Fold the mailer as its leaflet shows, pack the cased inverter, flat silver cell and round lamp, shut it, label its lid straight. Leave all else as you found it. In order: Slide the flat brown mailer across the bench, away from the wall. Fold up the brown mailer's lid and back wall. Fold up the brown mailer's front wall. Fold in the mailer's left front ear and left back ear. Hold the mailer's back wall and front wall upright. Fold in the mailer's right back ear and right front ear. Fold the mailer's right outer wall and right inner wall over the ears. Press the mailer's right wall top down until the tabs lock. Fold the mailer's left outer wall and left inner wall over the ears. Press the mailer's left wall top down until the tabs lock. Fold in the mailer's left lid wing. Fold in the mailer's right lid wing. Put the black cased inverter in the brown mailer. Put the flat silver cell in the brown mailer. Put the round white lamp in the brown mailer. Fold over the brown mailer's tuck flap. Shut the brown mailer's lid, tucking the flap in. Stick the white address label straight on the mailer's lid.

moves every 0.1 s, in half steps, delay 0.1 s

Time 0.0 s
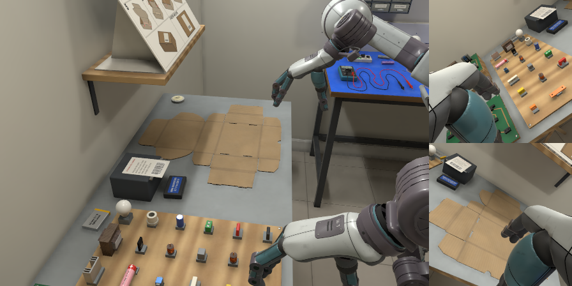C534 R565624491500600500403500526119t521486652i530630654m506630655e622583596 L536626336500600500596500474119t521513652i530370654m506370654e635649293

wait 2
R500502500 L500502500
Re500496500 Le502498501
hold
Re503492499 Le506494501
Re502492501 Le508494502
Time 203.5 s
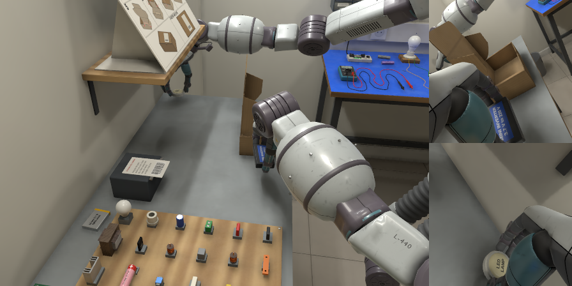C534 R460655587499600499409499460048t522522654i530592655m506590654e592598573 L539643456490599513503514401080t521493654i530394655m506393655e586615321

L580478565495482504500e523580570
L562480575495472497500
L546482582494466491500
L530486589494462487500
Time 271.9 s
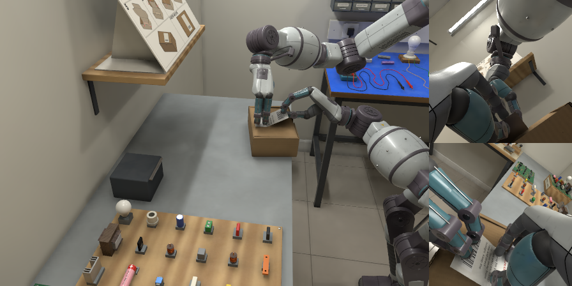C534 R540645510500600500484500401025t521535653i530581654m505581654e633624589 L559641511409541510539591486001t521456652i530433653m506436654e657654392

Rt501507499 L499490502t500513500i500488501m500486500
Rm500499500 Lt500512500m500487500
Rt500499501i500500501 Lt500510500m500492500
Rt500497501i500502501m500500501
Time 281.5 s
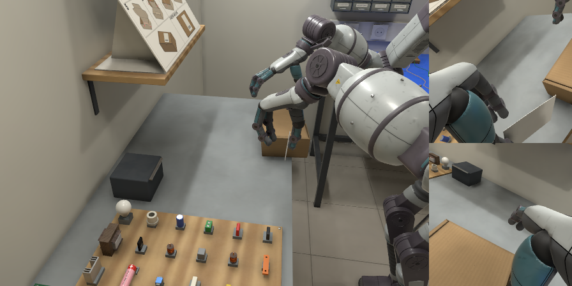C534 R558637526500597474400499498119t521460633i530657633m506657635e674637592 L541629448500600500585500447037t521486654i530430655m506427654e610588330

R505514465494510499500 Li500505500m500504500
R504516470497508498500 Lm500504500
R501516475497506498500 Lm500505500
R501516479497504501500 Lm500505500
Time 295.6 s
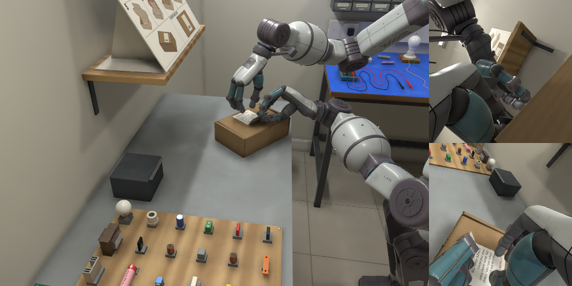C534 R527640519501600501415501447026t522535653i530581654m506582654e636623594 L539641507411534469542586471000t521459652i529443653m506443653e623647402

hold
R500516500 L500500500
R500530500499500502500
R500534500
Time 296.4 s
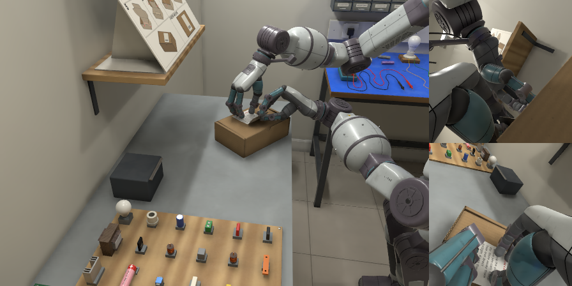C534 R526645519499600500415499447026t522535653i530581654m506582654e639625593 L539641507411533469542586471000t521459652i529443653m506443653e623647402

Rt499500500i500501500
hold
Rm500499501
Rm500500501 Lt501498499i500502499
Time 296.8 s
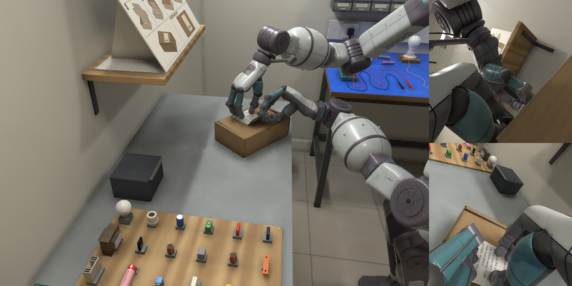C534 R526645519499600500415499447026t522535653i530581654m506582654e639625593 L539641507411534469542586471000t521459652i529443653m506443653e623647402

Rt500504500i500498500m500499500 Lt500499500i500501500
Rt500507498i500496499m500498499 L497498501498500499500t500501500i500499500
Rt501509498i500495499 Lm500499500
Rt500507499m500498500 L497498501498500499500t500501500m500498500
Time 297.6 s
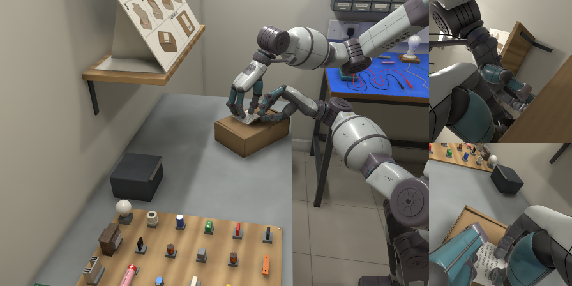C534 R527645519500600500415500447018t522539652i530576653m506579653e639625593 L539641507412535468544584469001t521462652i529443653m506439653e623647402

Rt500499500i500503501m500501501 L496504502478500482500t501509501i501483501m500486502
L498504503478500482500t501507501m500490501
Rt500498501 L498504503480500483500
Ri500504501m500502501 L497504501480500483500i500498500
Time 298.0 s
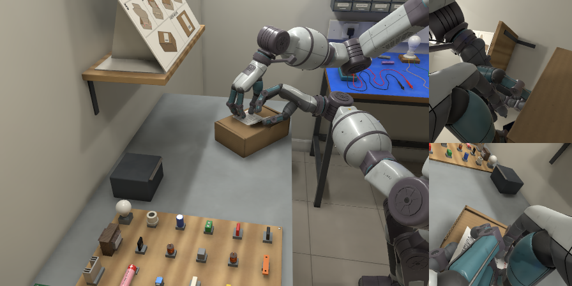C534 R526645519500600500415500447019t522538652i530576654m506579653e639625593 L539642507416539463553573458028t522472653i530424655m506424654e622647403

L497504501478500482500t499501500
L499502502479500480500t498500500e489496507
L499502502479500480500t497499500
Rt499497501 L499502502478500482500
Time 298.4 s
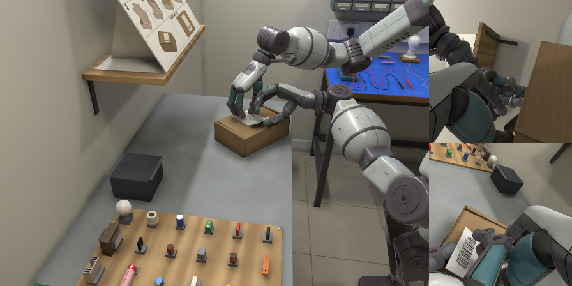C534 R526645519500600500415500447019t522538653i530577654m506579654e639625593 L539643507422544456563557447028t524472653i530423655m506423654e619646404

R500518500 L499502502478500482500t496499500
L499502502480500483500
Rt499497500 L501502498485500486500t498499500m500499500
Ri500503500 L501504494490500489500t501498500
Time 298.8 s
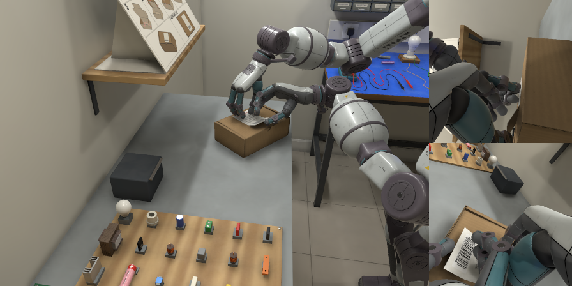C534 R526645519500600500415500447020t522538653i530578654m506579654e639625593 L539643507426546450567543440027t520471653i530423655m506424654e618646406

L502502492492500493500t501497500
L504502493494500494500t501497500m500499501
L504502493494500494500t500497500
L504502493494498494500t500497500
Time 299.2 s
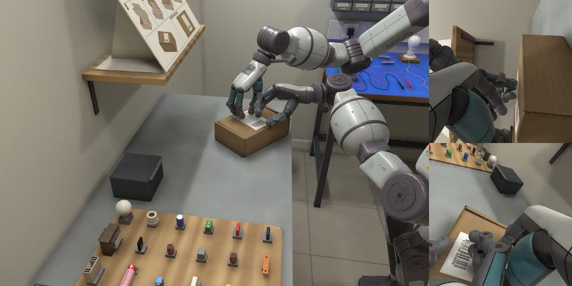C534 R526645519500600500415500447021t522538652i530579654m506579653e639625593 L541644505429547448569536438024t521467653i530423655m506422655e618646406

Lt500497500m500501500
L498502499498500499500t500497500
L497502501t500497500
Lt500497500
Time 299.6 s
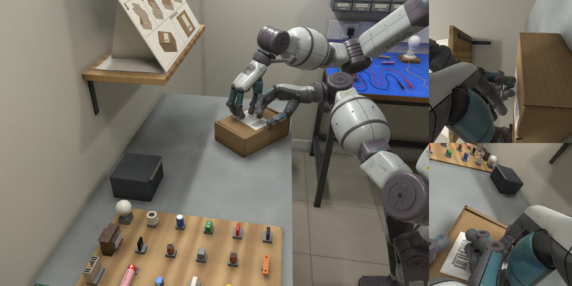C534 R526645519500600500415500447021t522538652i530579654m506579653e639625593 L541644504430547447570534437021t521464653i530423655m506423655e619646406

hold
hold
L497504501
L495504501
hold
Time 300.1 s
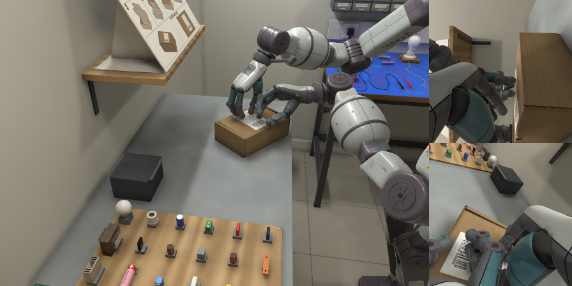C534 R526645519500600500415500447021t522538652i530579654m506579653e639625593 L541644504430547447570534437018t522462653i530423655m506423655e619646406

hold
hold
R500514500 L506494487501500498500t500501500i500499500m500498500
R500510500 L514486473503500495500t500505500i500495500m500495500e502498473
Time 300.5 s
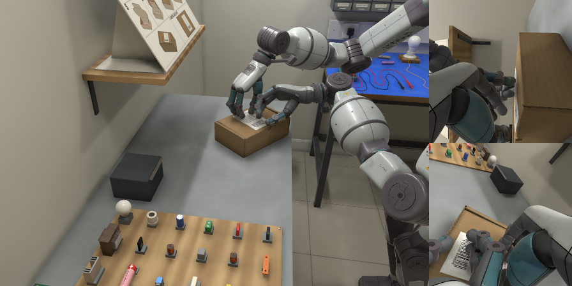C534 R526645519500600500415500447021t522538652i530579654m506579653e639625593 L541644504430547447570534437018t522462653i530423655m506423655e618646406

L516482463505502491500t500508500i500492500m500491500e504496463
L512480461508502491500t500510500i500489500m500490500e506494459
L510484457510502487500t500511500i500489500m500489500e510494457
R503510499 L510486457511502486500t500512500i500489500m500489500e510494457
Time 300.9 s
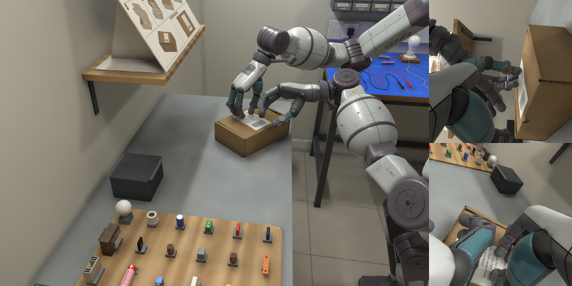C534 R526645519500600500415500447021t522538652i530579654m506579654e639625593 L544640497432553450571533438036t521470653i530413655m506413655e619645399

R511510490 L507488458512502484500t500510500i500490500m500490500
R520510479 L504488455512502484500t500507500
R525510471 L503488457512504484500
R526508469 L501488456512504484500
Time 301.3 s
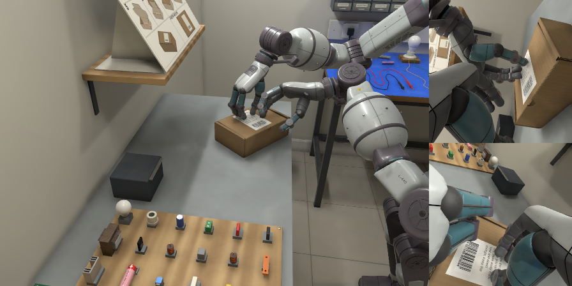C534 R528645517499600500415499447022t520537652i529580654m506580654e639626593 L546638488437565457573530439059t521481653i530402655m506402655e622644390

R527508467 L498488457513504482500
R526508469 L494488459513502482500e499482455
R525506471 L493490461511502481500
R525506471 L491490462511504481500
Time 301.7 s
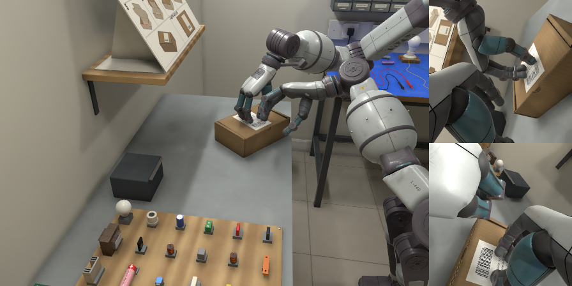C534 R533646511499600500415500447023t520537653i529580654m506580654e641628591 L546636480445575465575527440060t521482653i530402655m506402655e623641380

R525506471 L488490462511504481500
R523506470 L485488463510502483500
R512504477 L481490465510502483500
R499504486 L476492467511504481500
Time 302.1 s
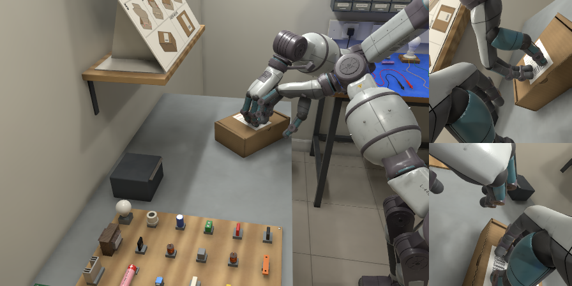C534 R538646505499600500415500447024t520536653i529580654m506580654e642630589 L544634473454584472577522440060t521482653i530402655m506402655e622637372

R490504489 L474492470511504481500
R486504492 L471490471511504481500e482472468
R480504509 L472490473510504480500e479472473
R473504528 L469490474510504480500e480474476
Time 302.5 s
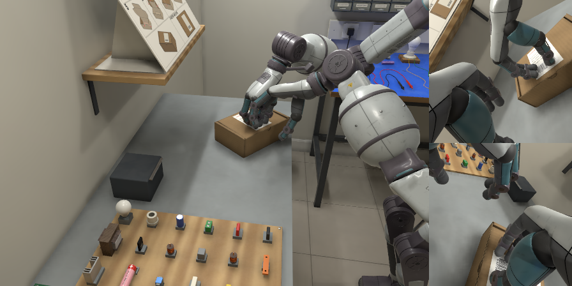C534 R536646503500600500415500447025t521535653i529580654m506580654e640630587 L539632467465592481577517439060t521482653i530402655m506402655e620632365

R469504540 L469490479511504478500
R469506540 L466490479511504478500
R469506540 L464488478510502480500
R467506539 L463492480510502480500
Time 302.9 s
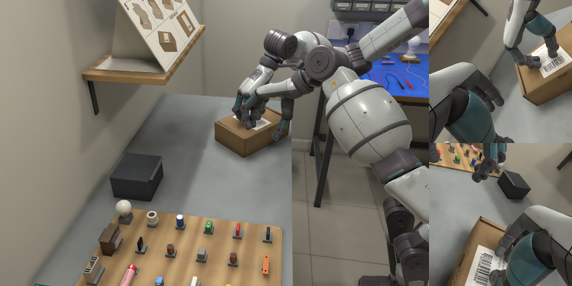C534 R530646510500600500415500447024t522536653i530580654m506580654e638628589 L533630462479597488578509438060t521482653i530402655m506402655e615627361

R466506540t499501500 L464490483511504478500
R470504538 L465490484511504478500
R481486528 L464488483512504479500
R493466512 L466492486511504481500
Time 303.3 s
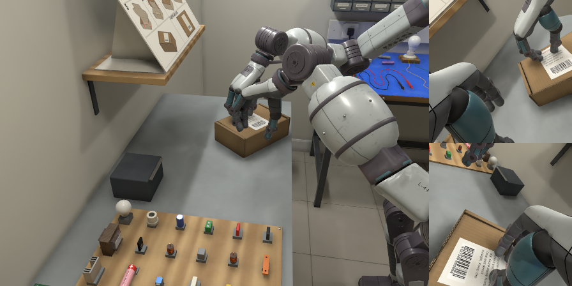C534 R524645517500600500415500447023t522537653i530580654m506580654e637625591 L527628459493600496577503436060t521482653i530402655m506402655e610623360

R499466502t499498500m500501500 L477492491
L493496496502500497500
L501502498
hold
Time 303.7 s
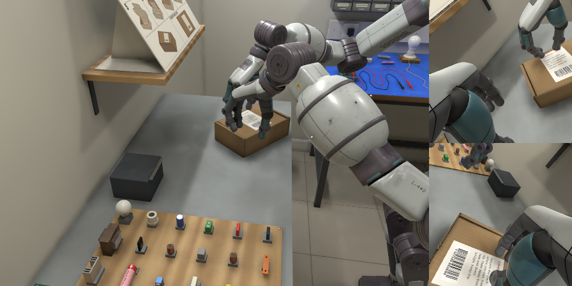C534 R524641518500600500415500447025t521535653i530580654m506581654e635623592 L523626457500600500576500435060t521482653i530402655m506402655e607621361

hold
hold
hold
L503500499
hold
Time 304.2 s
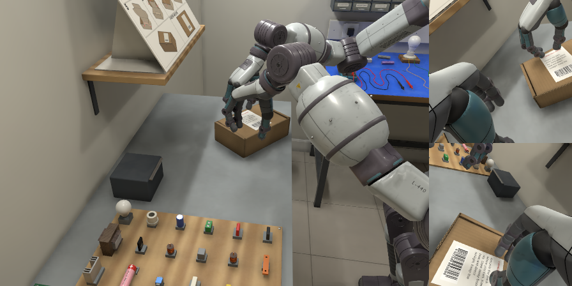C534 R524640518500600500415500447026t521535653i530580654m506581654e635623592 L523626457500600500576500435060t521482653i530402655m506402655e608621360

hold
hold
R501484505t500498500i500503500m500503500
R504468512500502500500t500494500i500507500m500506500
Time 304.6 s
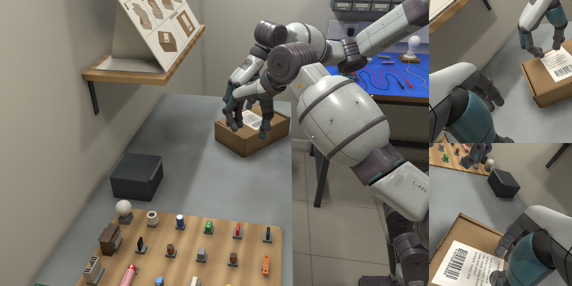C534 R524640518500600500415500447026t521535653i530581654m506581654e635623592 L524626457500600500576500435060t521482653i530402655m506402655e608621360

R509462527500504500500t500491500i500510500m500509500
R517470541500506500500t500489500i500511500m500511500
R529476567500508500500t500489500i500511500m500511500
R539478589501510498500t500491500m500508500
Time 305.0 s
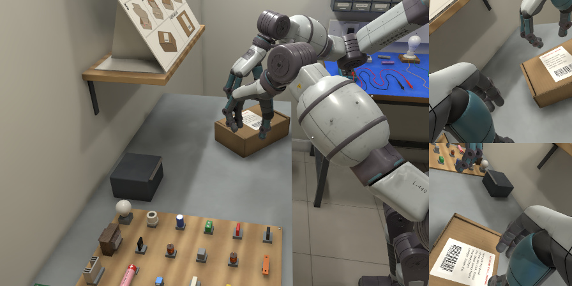C534 R527633527499600500413499451050t521523653i530594654m506594654e638620598 L524627457500600500576500435060t521482653i530402655m506402655e608621360

R546480605499512497500
R547480608498512499500
R545480607500512500500
R543480606501514498500
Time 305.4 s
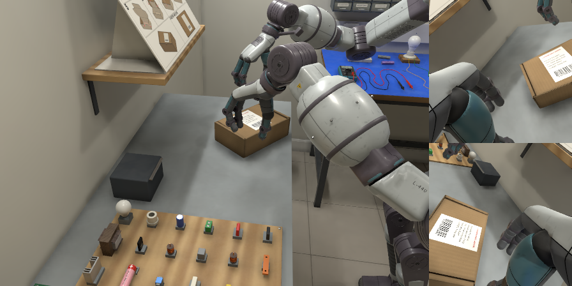C534 R535629546499600500410499457060t521518653i530598654m506598654e649617608 L524626457500600500576500435060t521482653i530402655m506402655e608621360

R544482604501514498500
R543484599501512498500
R529488564500508500500
hold
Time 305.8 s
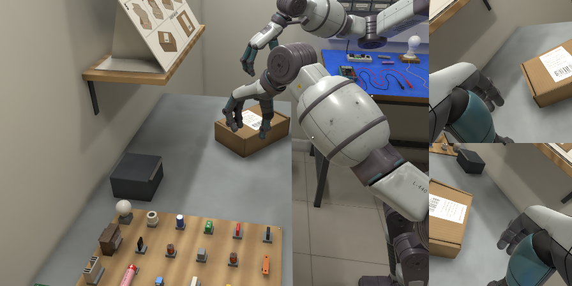C534 R544625566500600500406500466060t521518653i530598654m506598654e664609620 L524626457500600500576500435060t521482653i530402655m506402655e608621360

hold
hold
hold
hold
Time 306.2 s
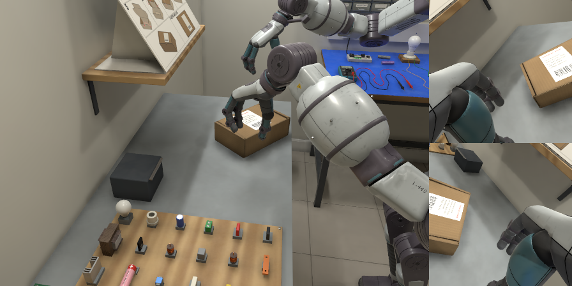C534 R544625567500600500406500466060t521518653i530598654m506598654e667608622 L523627457500600500576500435060t521482653i530402655m506402655e608621360

hold
hold
hold
hold
hold
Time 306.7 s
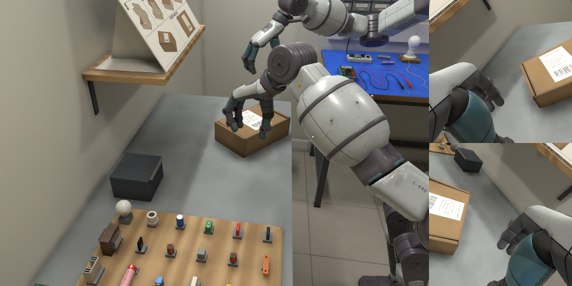C534 R545625567500600500406500466060t521518653i530598654m506598654e667608622 L524626457500600500576500435060t521482653i530402655m506402655e608621360

hold
hold
hold
hold
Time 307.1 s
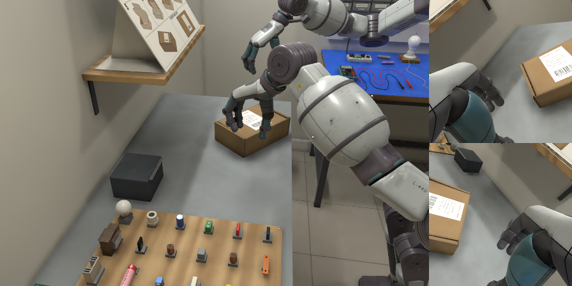C534 R545625567500600500406500466060t521518653i530598654m506598654e667608622 L524626457500600500576500435060t521482653i530402655m506402655e608621360

hold
hold
hold
hold
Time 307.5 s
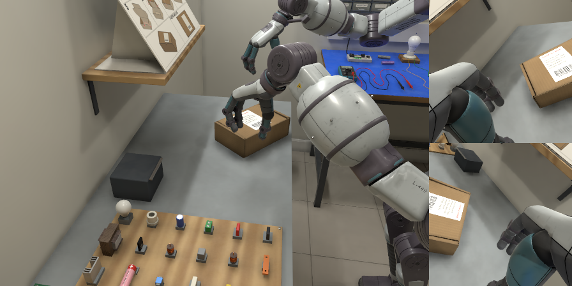C534 R545625567500600500406500466060t521518653i530598654m506598654e667608622 L524626457500600500576500435060t521482653i530402655m506402655e608621360

done
